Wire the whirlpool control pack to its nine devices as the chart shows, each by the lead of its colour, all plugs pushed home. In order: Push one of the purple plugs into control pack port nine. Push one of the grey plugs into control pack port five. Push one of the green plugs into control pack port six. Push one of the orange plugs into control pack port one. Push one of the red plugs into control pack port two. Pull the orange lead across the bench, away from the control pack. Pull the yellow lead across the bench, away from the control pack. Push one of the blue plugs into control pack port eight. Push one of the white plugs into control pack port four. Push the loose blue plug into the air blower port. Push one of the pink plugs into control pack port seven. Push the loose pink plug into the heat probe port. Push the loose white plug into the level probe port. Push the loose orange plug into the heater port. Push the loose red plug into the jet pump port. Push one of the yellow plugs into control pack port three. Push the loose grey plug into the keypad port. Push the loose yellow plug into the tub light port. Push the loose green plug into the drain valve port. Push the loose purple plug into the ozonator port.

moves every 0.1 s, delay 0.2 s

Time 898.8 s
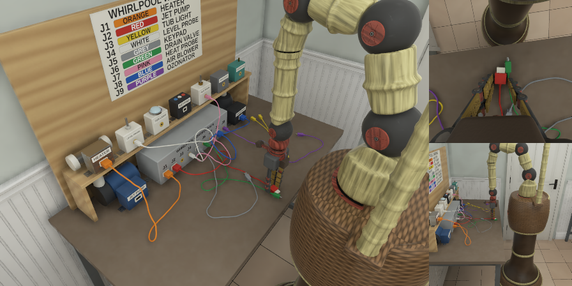C540 R556727458500600501431501428037e558553455

hold
hold
hold
hold
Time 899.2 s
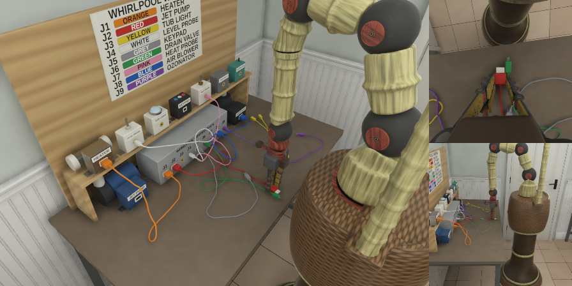C540 R556727458500600501431501428027e558553455

R502498500
R504494502
R506490506
R511492514
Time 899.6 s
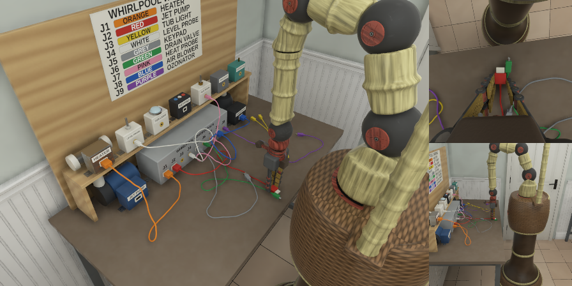C540 R557727458500600501431501428026e558552455

R514495519499500500500
R509486516
R499473508
R490463498
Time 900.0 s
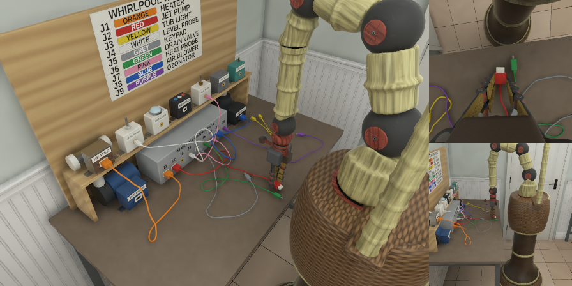C540 R561725464500600500431500428026e565549456

R486461491
R482461489500498500500
R477461486500491500500
R470463483500482500500
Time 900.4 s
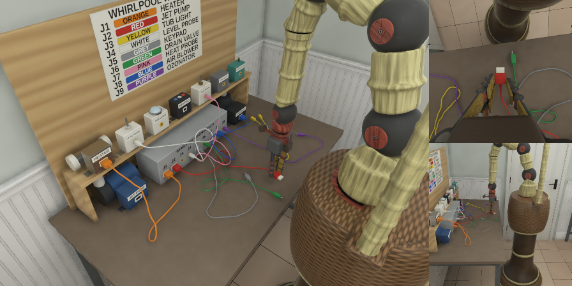C540 R555708463500600500431500427026e565535449

R462472480500472499500
R458484478499465499500
R459495479499463500500
R466502482499466501500
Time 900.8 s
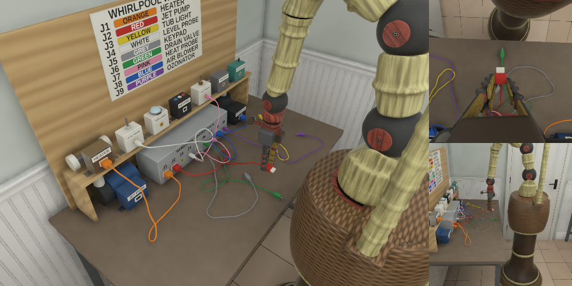C540 R541697456501600501461502408026e559526435

R478503488499476501500
R490501493499487501500
hold
R501499499
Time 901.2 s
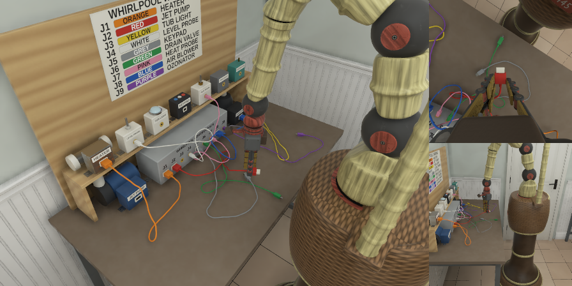C540 R531698452501600501494501400026e553528431

hold
hold
R495500498500494500500
R489501495499487500500
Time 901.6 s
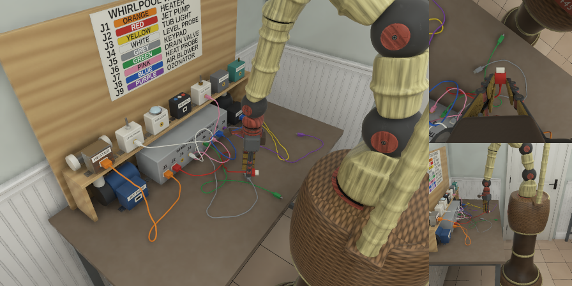C540 R530698451500600501495501400026e553528432

R482502491499479500500
R477503489500473500500
R472505485500465501500
R468506483499459501500
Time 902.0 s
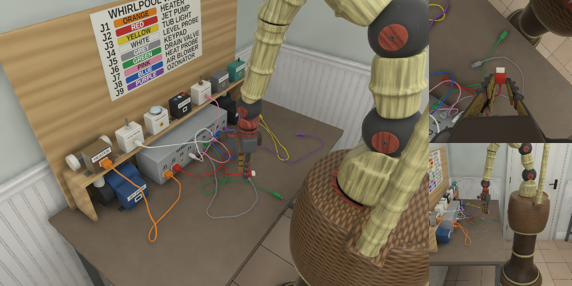C540 R525699449501600500517500401026e548530429

R466507482499456501500
R465506483499455501500
R465506483500455501500
R465506483500455501500
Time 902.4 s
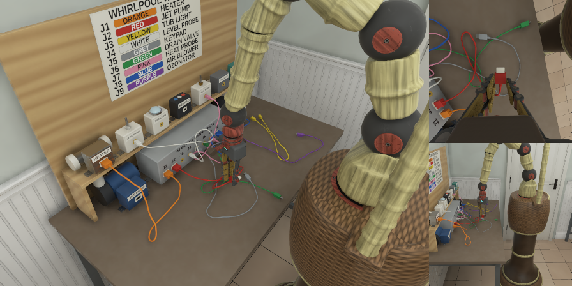C540 R509703441501600500574499433026e539534425

R466506482499455501500
R465506482499455501500
R464506482499456501500
R463507481499457501500
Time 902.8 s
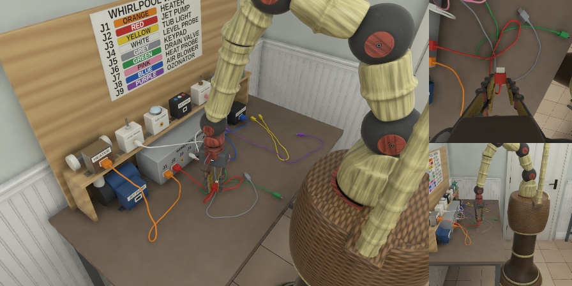C540 R496706435501600500599499483026e530539419

R461507481499458501500
R459507482500459501500
R455507484500462501500
R452506487500466501500
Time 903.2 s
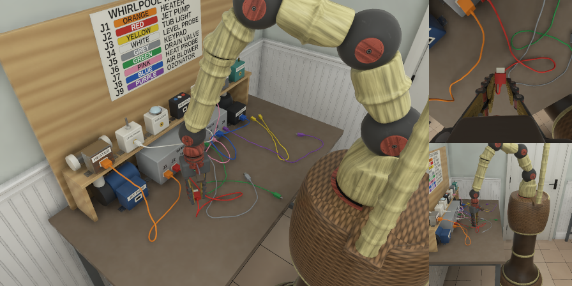C540 R480710428501600500590499543026e521546413

R448505495499475501500
R446503504499486501500
R448504513499494501500
R454507519
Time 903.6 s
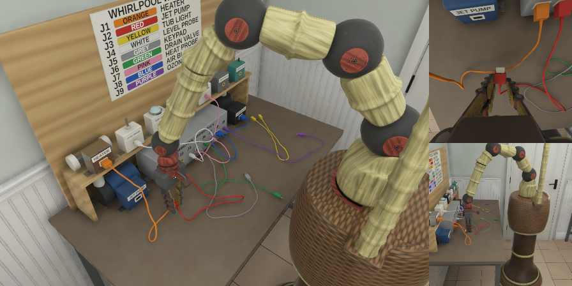C540 R456713424501600500563499577026e512555411

R465512519
R475516515
R486515510
R493511507
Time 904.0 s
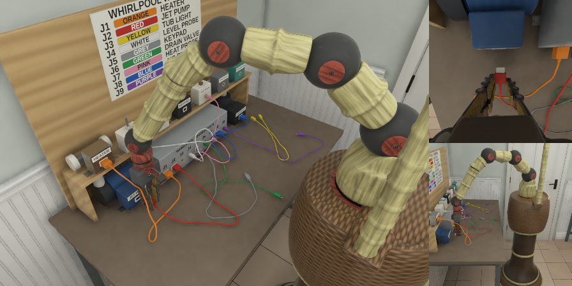C540 R440719431501600499562500578027e505568415

R497504505
R498500503
R498498503
R499498502
